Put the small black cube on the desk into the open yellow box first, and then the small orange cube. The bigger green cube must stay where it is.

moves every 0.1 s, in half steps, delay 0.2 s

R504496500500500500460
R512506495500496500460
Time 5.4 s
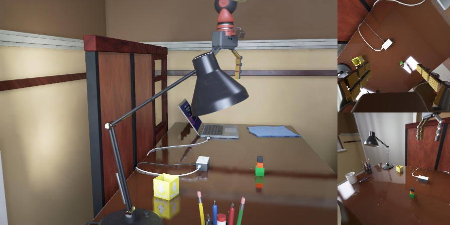C510 R555517549500600500583500556132e642398515

R521520490500490500460
R537540483500482500500
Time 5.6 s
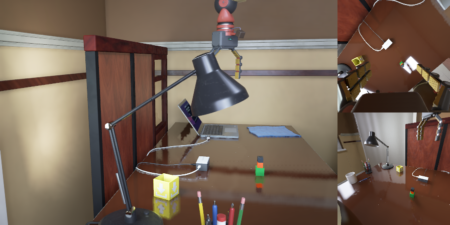C510 R555517549500600500582500557132e642398515

R550558476500472500500
R560570471500468500460
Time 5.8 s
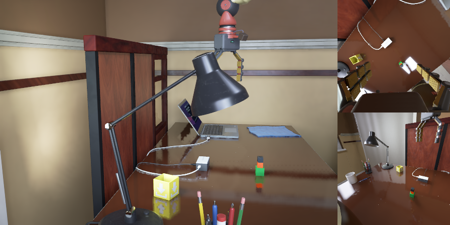C510 R557520547500600500579500561130e643398515

R564574469500466500460
R564576469500466502460
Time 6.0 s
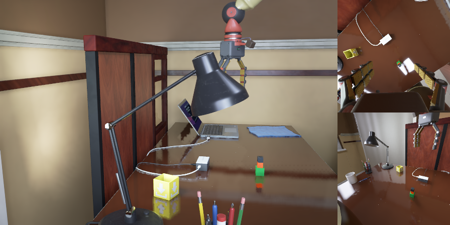C510 R563528544500600500572500570117e644398514

R564578469500466500460
R562578471500466500460
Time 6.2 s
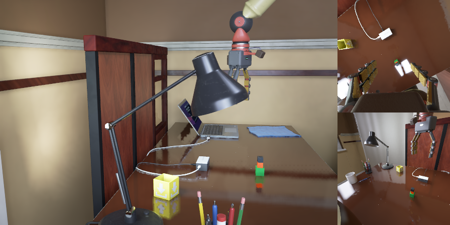C510 R570537541500600500562500578099e644398513

R556580474500466500460
R552582476500466500466
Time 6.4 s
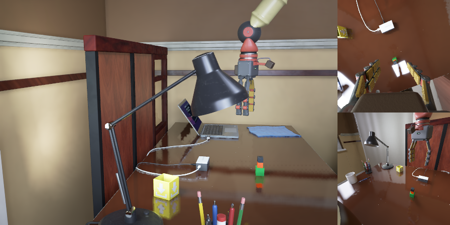C510 R576546538500600500551500586081e644399513

R546584478500468500500
R535576483500472500500
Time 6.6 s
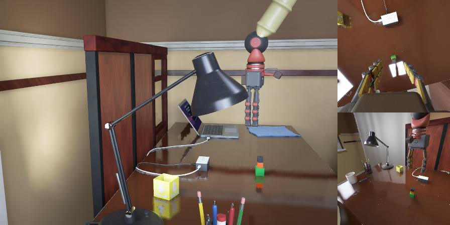C510 R582555535500600500540500592062e642401513

R521566490500476500500
R510548495500484500500
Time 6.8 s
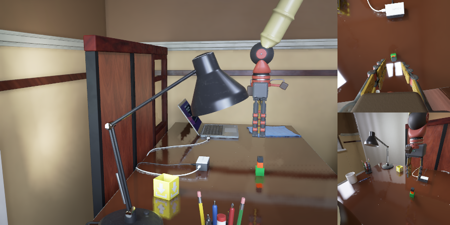C510 R586565533500600500529500596044e639405514

R506532498
R502514500500498502500
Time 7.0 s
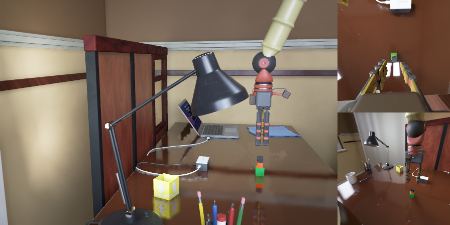C510 R588572532501600500521499598042e636409515

R504504500
hold
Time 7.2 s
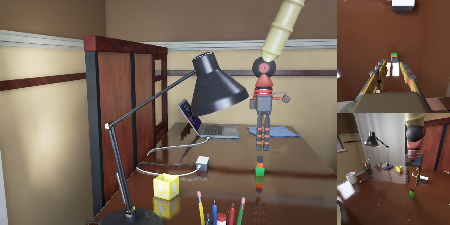C510 R588575532501600500519499598042e634412515

hold
R502496500
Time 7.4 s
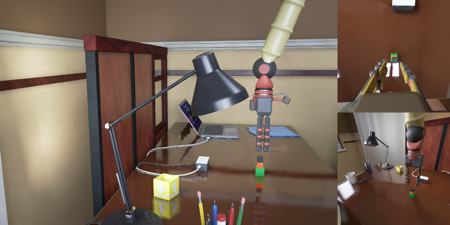C510 R588576532500600500519500598042e633413516

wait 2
R504492500
hold
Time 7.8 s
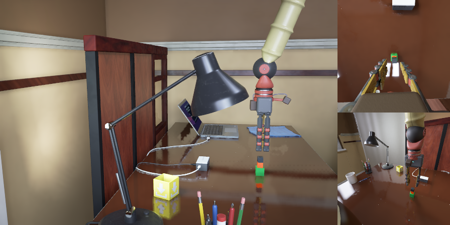C510 R588575532500600500519500598042e633413516

hold
hold
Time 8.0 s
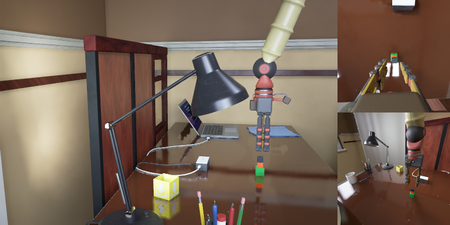C510 R588575532500600500519500598042e633413516

hold
R500514502
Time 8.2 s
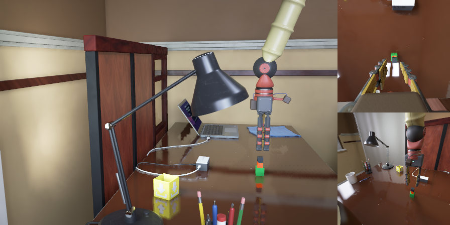C510 R588575532500600500519500598042e634412516

R500530504498498500500
R500538504498496500500
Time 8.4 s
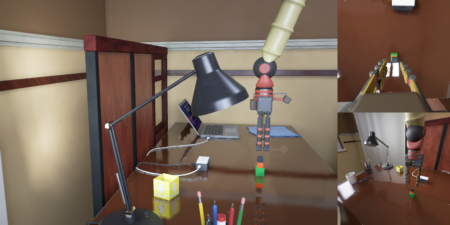C510 R588576532500600500519500598042e633413516

R500536502
R504528500
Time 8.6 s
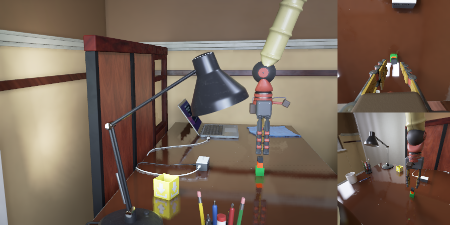C510 R588580533500600500518500598042e631415517

R502514500
R502504500
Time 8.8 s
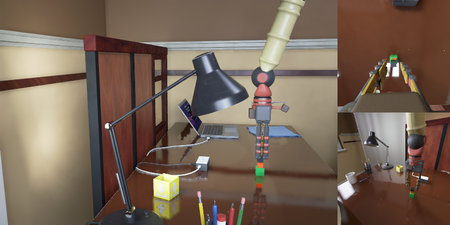C510 R588584533501600499517501599042e629419518

hold
hold
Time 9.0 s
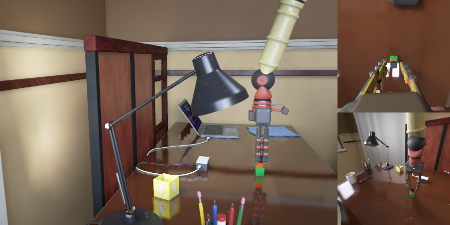C510 R588586533500600500517500599042e628420518

R502496500500500500473
hold
hold
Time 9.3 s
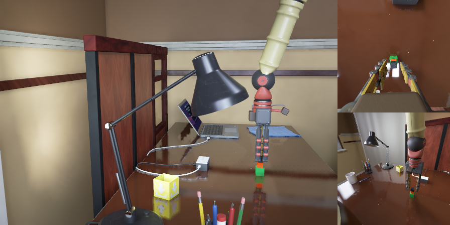C510 R588586533500600500517500599042e628421519

hold
hold
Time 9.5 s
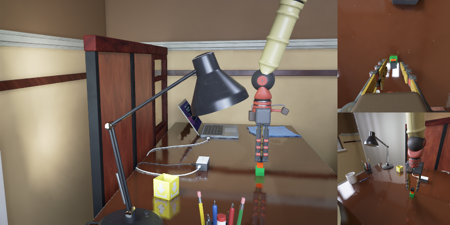C510 R588586533500600500517500599042e628421519

hold
hold
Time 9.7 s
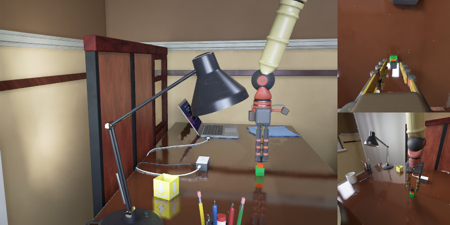C510 R588586533500600500517500599036e628421519

hold
hold
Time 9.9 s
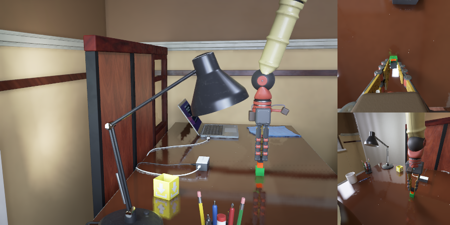C510 R588586533500600500517500599019e628421519

hold
R504496498500500500495
hold
R502496500
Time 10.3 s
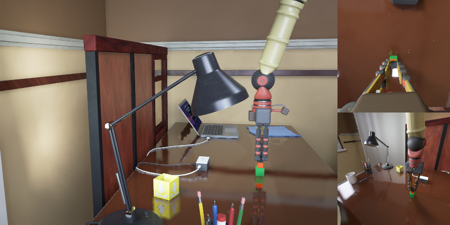C510 R588586533500600500517500599019e628421519

hold
hold
hold
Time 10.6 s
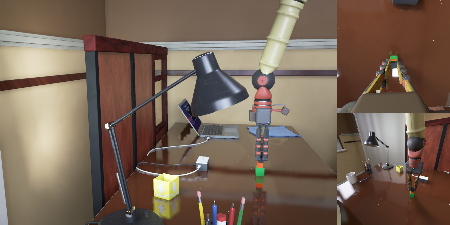C510 R588586533500600500517500599019e628421518

hold
R502478498
R496458496
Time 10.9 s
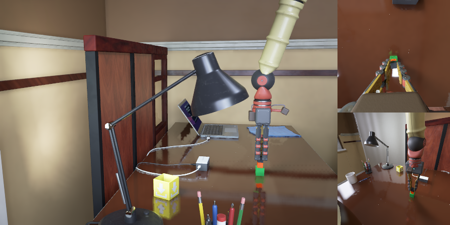C510 R588586533500600500517500599019e628421519

R471444484500504502500
R443446468500510500500
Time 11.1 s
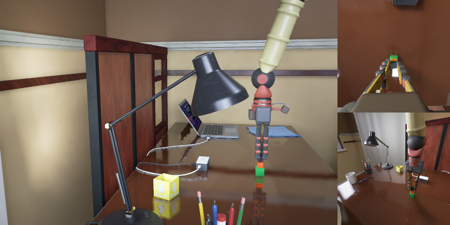C510 R587583533500600500517500599019e629420518

R420462458502512500500
R410484451500512500500
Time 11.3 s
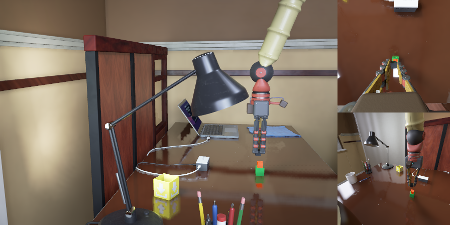C510 R583577530499600500519500598019e631416516

R406494451498512500500
R406496451498512502500
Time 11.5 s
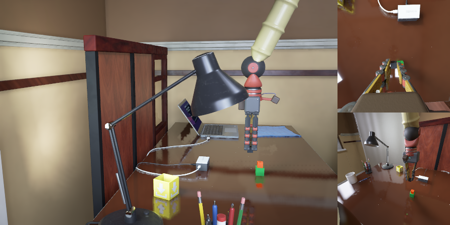C510 R574574525500600501524499597019e629415512

R410496451500512502500
R410496451500512502500
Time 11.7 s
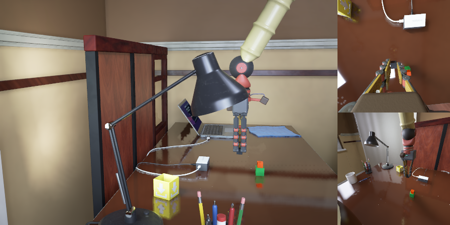C510 R563574520501600500528500596019e624419508

R408496451500512502500
R408496451500512502500
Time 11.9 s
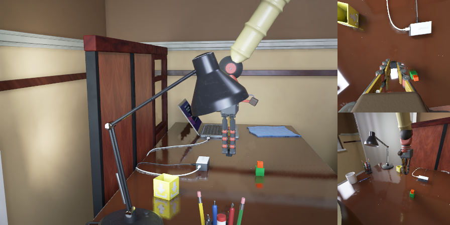C510 R552574515501600500533499594019e620422505

R408496451498512502500
R408496451498512502500
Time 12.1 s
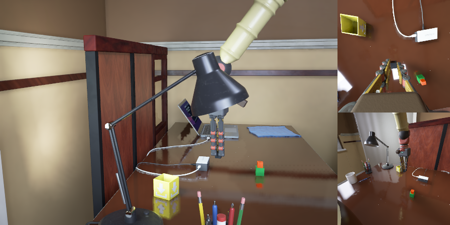C510 R542574509501600501537499593019e615427502

R408496451500512504500
R408496451500512504500
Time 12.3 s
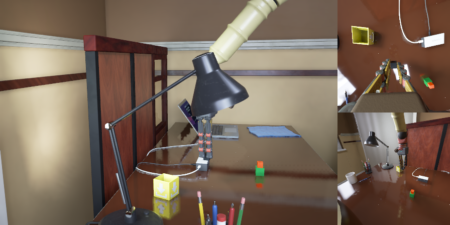C510 R531574504501600500541499591019e611433499

R412498451500510502500
R416502454500510502500
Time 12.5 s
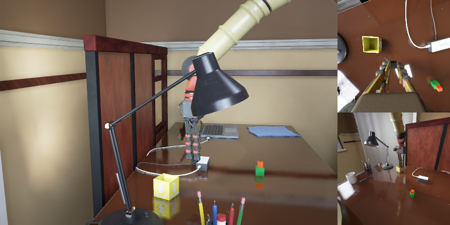C510 R521574499501600500546499589019e606439495

R429508461500510504500
R446512470498508504500
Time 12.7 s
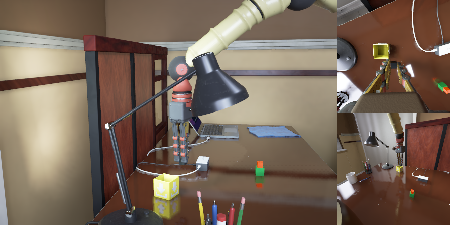C510 R511574493501600500549499587019e602448492

R471516482
R492516495
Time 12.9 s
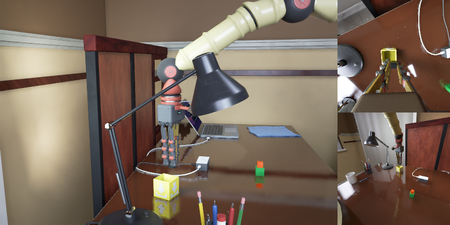C510 R503576490501600501552499585019e598457490

R502508500500500502500
hold
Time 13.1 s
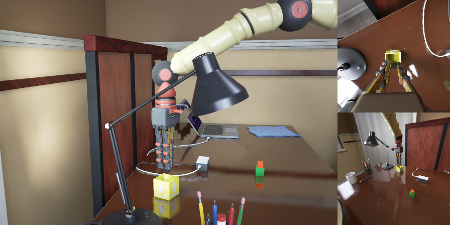C510 R500578488500600500553500585019e597463489

hold
hold
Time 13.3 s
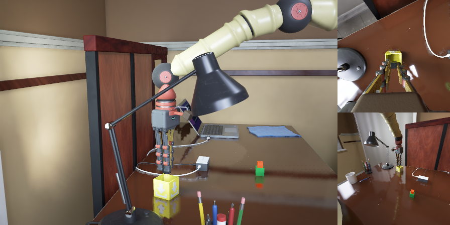C510 R500579488500600500553500585019e597464489

hold
R504496500
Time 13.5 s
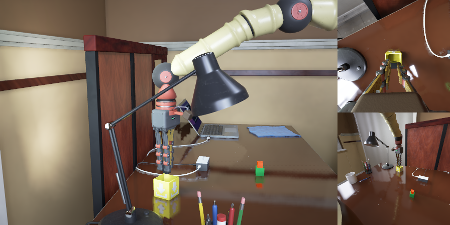C510 R500579488500600500553500585019e596464489

R506496500
hold
hold
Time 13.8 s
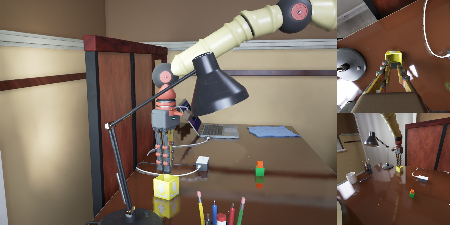C510 R500579488500600500553500585019e596464489

hold
R502510500
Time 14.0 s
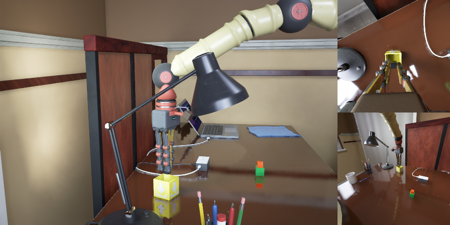C510 R500579488500600500553500585019e597464489

R500526502
R502534502
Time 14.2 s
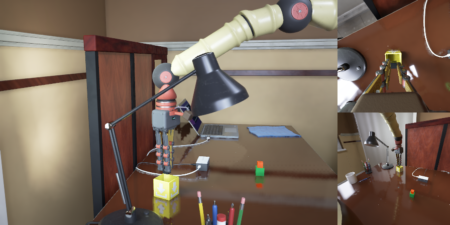C510 R500579488500600500553500585019e597464489

R502528502
R504518500
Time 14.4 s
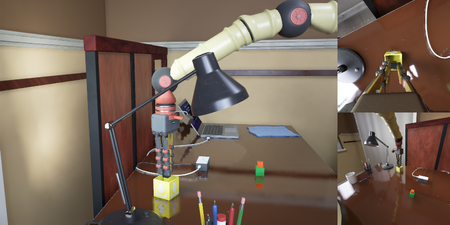C510 R500584488500600500553500585019e596469489

R504508500
R504502500
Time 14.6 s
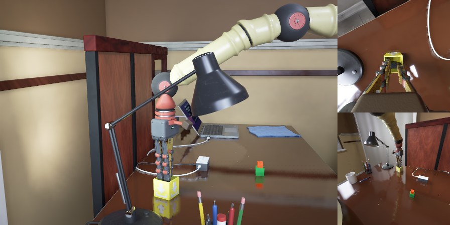C510 R500587488500600500553500585019e595471489

hold
hold
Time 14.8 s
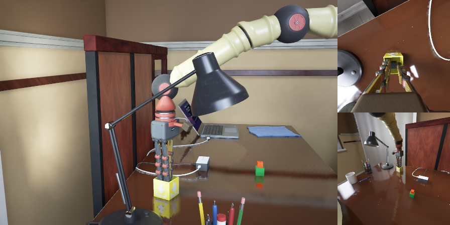C510 R499588488500600500553500585019e595472489

hold
R504496500500502500515
R506494500500502500505
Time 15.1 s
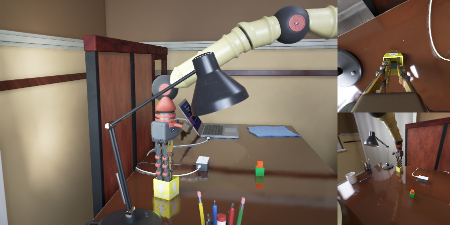C510 R499588488500600500553500585019e595472489

hold
R504494500
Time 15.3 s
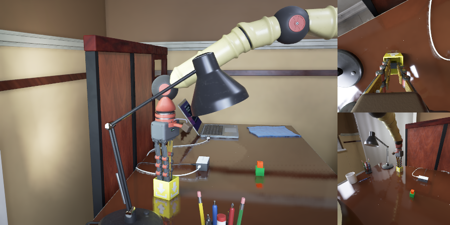C510 R499588488500600500554500584019e595472489

hold
hold
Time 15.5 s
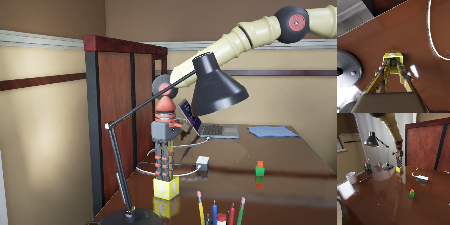C510 R500588488500600500554500584027e595472489

hold
hold
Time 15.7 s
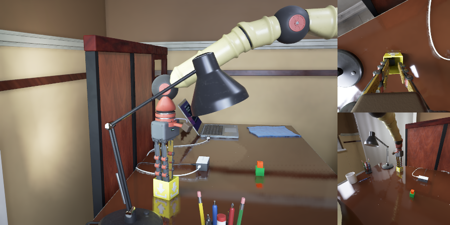C510 R499588488500600500554500584026e595472489

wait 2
R506476500
R510454501500498500517
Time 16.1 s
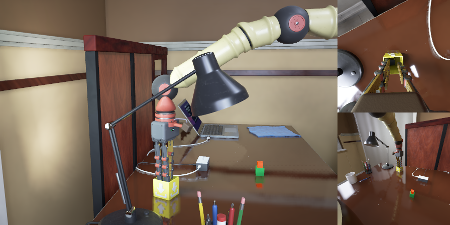C510 R499588489500600500554500584024e595472489

R531434514500496500500
R560432529500492500500
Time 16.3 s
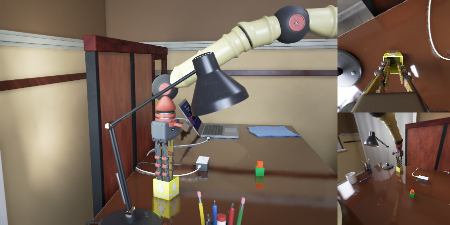C510 R500587489500600500554500584024e595471489

R583450542500490500500
R598474547500490500500
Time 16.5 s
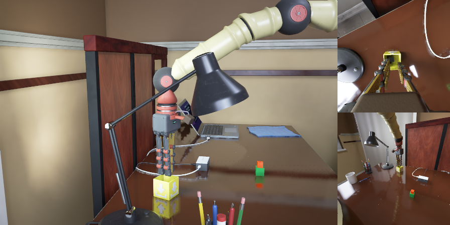C510 R502580490500600500553500585024e597462490

R602492550500488498500
R600494548500488498500
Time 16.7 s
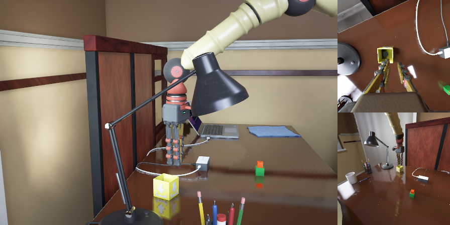C510 R511574494499600500549500587026e602449492

R600498548500490498500
R600496548500488498500
